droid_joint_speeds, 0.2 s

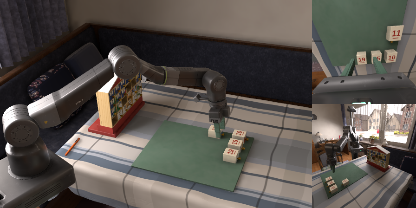R joints 26 74 30 -6 70 -135, 712 -406 135, 5 -13 -99, 93 35 0, 55. Torso joints 499. Base. Camera -463 -1225 1134, 60 61 -52, 69 -72 -5

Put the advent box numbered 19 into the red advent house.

[0.17, 0.41, -0.59, -0.02, 0.09, -0.17, 0.50, 0.000, 0.000, 0.000, 0.00]
